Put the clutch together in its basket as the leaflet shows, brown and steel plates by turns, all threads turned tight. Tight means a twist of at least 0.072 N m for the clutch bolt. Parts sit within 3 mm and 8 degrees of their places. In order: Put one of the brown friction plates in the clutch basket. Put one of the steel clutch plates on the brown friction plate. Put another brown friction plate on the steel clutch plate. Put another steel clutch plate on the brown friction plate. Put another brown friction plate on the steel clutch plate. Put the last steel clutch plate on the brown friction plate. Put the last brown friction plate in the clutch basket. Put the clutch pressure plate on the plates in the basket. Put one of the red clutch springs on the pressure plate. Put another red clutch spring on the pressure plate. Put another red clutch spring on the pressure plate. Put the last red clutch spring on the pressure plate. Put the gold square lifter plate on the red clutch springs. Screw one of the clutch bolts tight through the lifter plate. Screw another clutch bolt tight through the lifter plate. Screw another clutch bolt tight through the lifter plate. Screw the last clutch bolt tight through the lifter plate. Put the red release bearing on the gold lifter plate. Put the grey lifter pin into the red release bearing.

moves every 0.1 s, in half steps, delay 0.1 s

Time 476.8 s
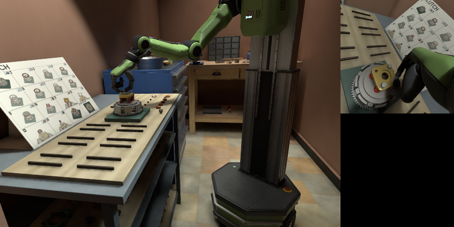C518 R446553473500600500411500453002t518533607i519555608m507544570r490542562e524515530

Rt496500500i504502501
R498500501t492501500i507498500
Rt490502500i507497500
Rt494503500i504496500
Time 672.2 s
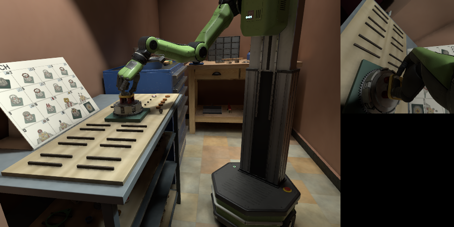C518 R453553463473595516449500414003t518533607i519557608m506543574r490540566e530517524

Rt504526483i505479483m500500497
Rm500500497r500500497
Rt504526482i505477482m500500497r500500497
R500500500m500500497r500500497
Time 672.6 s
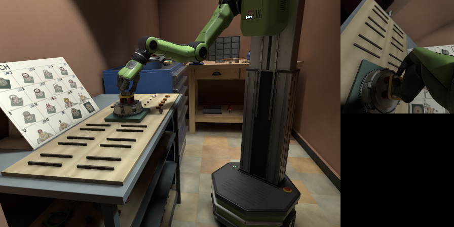C518 R453553463473595516449500414000t518535606i519556608m506543571r490540563e530517524

R500500500498508494500m500500497r500500497
R498502501494516490500
R498502501490524485500m500500497r500501497
R498500501489528483500
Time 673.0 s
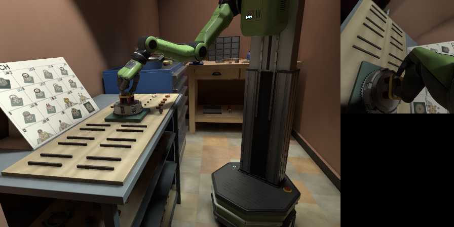C518 R453553463478596515444500417000t517536606i519556608m506544567r490540559e530516524

R497500503487530485500m500500497r500501498
R497500503486530486500
R498500501486530486500m500501498r500501499
R498500501486530486500t505523484i505479484
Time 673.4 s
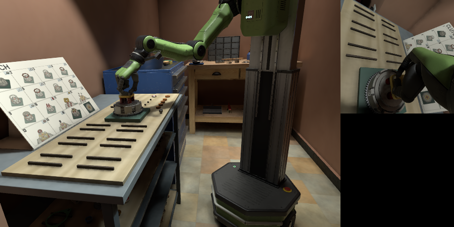C518 R453553463492599508428500431000t516536606i519556608m506544564r490541557e528515524

R498502501484530487500t505519488i504483488m500501498r500501498
R498502501482530489500m500501499r500501499
R498502501482530489500t505521486i504481486
R498502501481528490500t506523484i505479484
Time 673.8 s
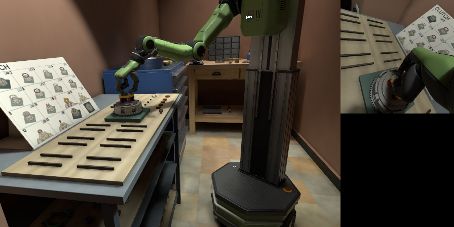C518 R453553463502600496414500449000t516536606i519556608m506545562r490543555e528515525

R500502503482528491500t507525481i506478481
R500502503481528493500
R500502503481526493500m500500501
R498502501483522496500
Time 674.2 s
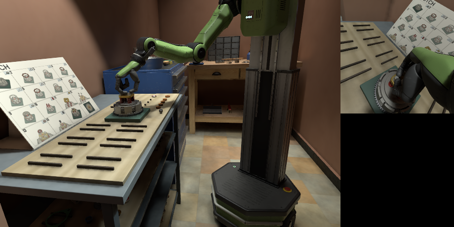C518 R454553463506598481405500468000t516536606i519556608m506545562r490543555e529518528

R498502501489514496500
hold
hold
R499500498500500500500
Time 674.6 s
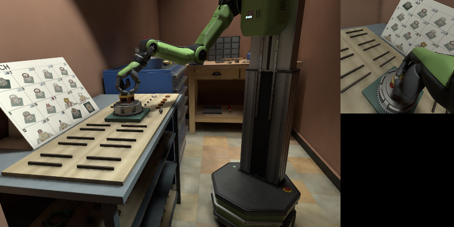C518 R454553463505596472403499477000t515536607i519555608m506545563r490543555e530520529

hold
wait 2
Rt507525482i505478482
Rt504513493i502488493
Rt500499500i500501500
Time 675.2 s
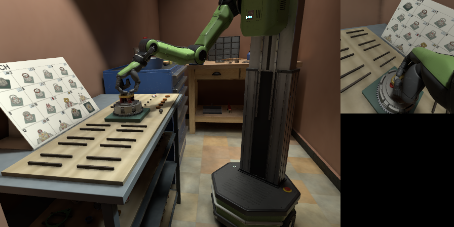C518 R454553463505596472403498477000t515536607i519556608m506545563r490543555e531520529

Rt500498500i500502500
Rt500497500i499503500
R500502500t500496500i499504500
Rt501492501i499508500m500499503r500499503
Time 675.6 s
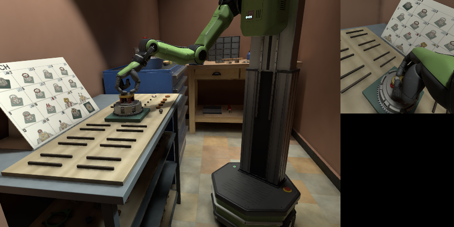C518 R454553462505596472403499477004t515532607i519558608m506545563r490543555e530520529

Rt502495500i499509500m500498507r500499505
Rt502499499i499507499m500498508r500499505
Rm500500506r500499506
Rm500500504r500499505
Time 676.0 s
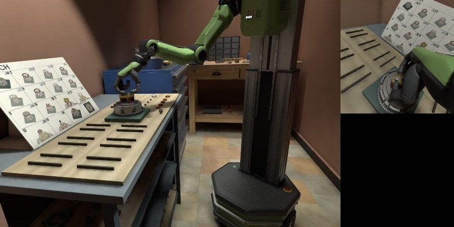C518 R454553462505596472403499477012t517528606i518566607m506543570r490542561e531520529

Rm500500503r500499504
Ri499500501m500500502
R498500501502498499500
R498498501504496499500i499499501r500500501
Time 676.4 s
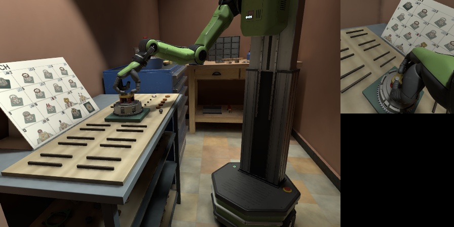C518 R454553462505596473403499477011t517529606i518567607m506543574r490540565e531520529

R498496501507494499500
R498494501508492501500
R500488500511486504500
R500484497514480507500i500499500
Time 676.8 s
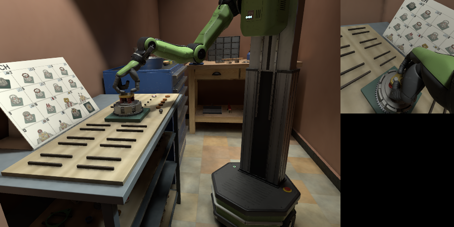C518 R453552463507597478404500472011t517529606i517566608m506543574r490540566e529519528

R502482496515478506500
R502482496516476507500
R500482497516476507500
R499482498516476507500
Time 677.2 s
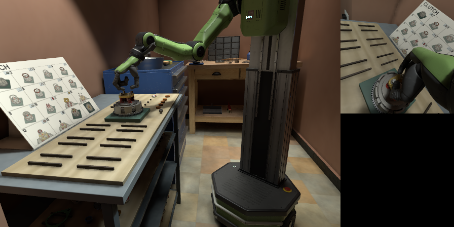C518 R454549463504600491410500456011t517529606i517565608m506543574r490540566e528516526

R500484497514480507500
R502490499510486505500
R502494499504492505500
R500496500501496502500
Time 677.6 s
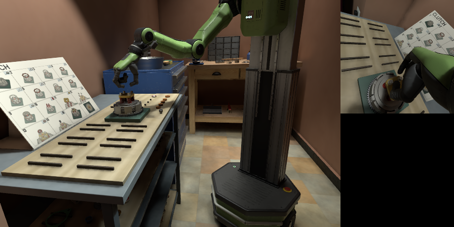C518 R453546463501600500417500444011t517529606i517565608m506543574r490540566e527513524

R500500500
hold
Rt500499500i500501499
R503500516500504500500t499494501i499506500
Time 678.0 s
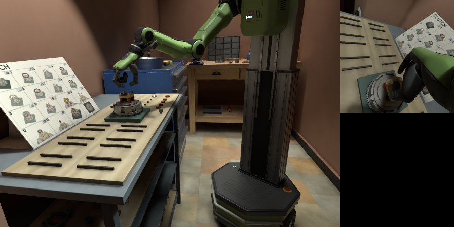C518 R453546463500600500418500443011t517529606i517565608m506543574r490540566e527513524

R508500543500510500500
R514502572500518500500
R518502592500522500500t500498500
R520502604500526500500
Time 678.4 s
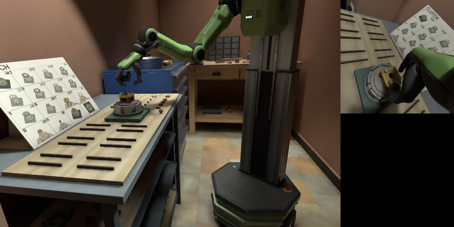C518 R455546474500600500413500451019t516523607i517571608m506543574r490540566e529519530

R521504605500530500500
R521512605502530499500
R520520604502532499500
R519526602502534499500
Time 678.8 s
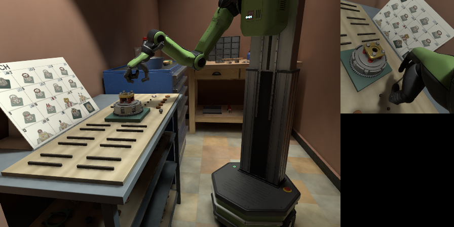C518 R460548497500600500404500471020t517523607i517571608m506543574r490540566e533529547

R519528602502534499500
R519528599500534500500
R520530598500534500500
R518528595502536499500
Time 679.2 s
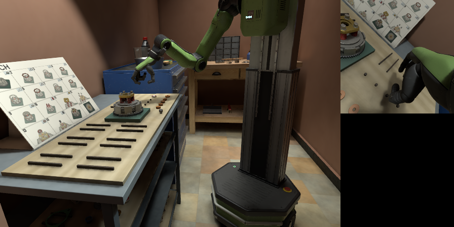C518 R465554518500600499400500497020t517523607i517571608m506543574r490540566e537533567

R517526591502536499500
R516526586503536500500
R516526584501536502500
R515526579501536502500
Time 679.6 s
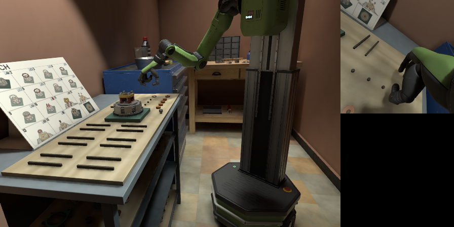C518 R468560538500600500403500523020t517523607i517571608m506543574r490540566e540532584

R515530576503534500500
R511536559502526499500
R507540536
R504530517500504500500
